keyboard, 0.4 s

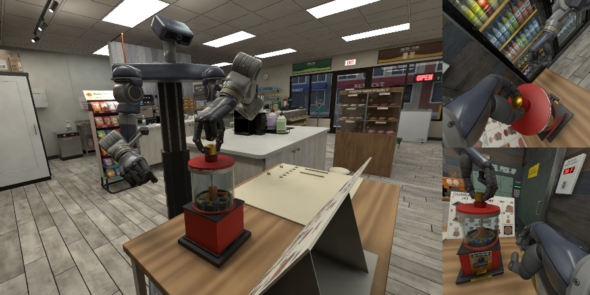R -198 228 560, 64 76 -12, 28 -38 -88, 8, tips 17 31 106, 18 64 108, 7 43 74, -10 40 66, -21 39 59. L -33 122 541, 0 100 2, 84 -1 54, 23, tips 15 -28 124, 24 -66 125, 6 -66 125, -10 -43 56, -22 -42 51. Base. Camera 1314, -1 22 98, 100 4 0

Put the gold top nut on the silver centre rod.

L> s1 e18 x15
